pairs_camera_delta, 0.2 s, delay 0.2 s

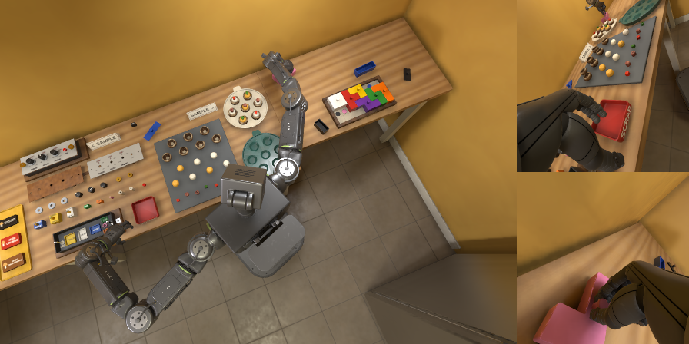R 144 -538 1513, 4 30 95, 83 -54 14, 9, tips 12 28 105, 16 49 106, 4 51 106, -7 27 56, -16 28 53. L -565 269 1205, 5 28 96, -32 91 -25, 53, tips 13 -7 105, 18 -73 106, 3 -73 105, -7 -28 56, -16 -28 52. Base. Camera 2175, -5 -28 -96

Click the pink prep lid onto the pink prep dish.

R: position x=+1 y=+1 z=+1 rotation rx=-0.3 ry=+0.0 rz=+0.1 grip=-6 thumb thumb_x=+2 thumb_y=+6 thumb_z=-2 index index_x=+4 index_y=+1 index_z=-2 middle middle_x=-1 middle_y=-4 middle_z=-2 ring ring_x=+0 ring_y=+0 ring_z=+0 little little_x=+1 little_y=+0 little_z=+0 | L: position x=+0 y=+0 z=-1 rotation rx=+0.1 ry=+0.0 rz=+0.0 grip=+1 thumb thumb_x=+0 thumb_y=+0 thumb_z=+0 middle middle_x=+0 middle_y=+0 middle_z=+0 ring ring_x=+0 ring_y=+1 ring_z=+1 little little_x=+1 little_y=+0 little_z=+1 | base forward=+0 left=+0 turn_left=+0.0
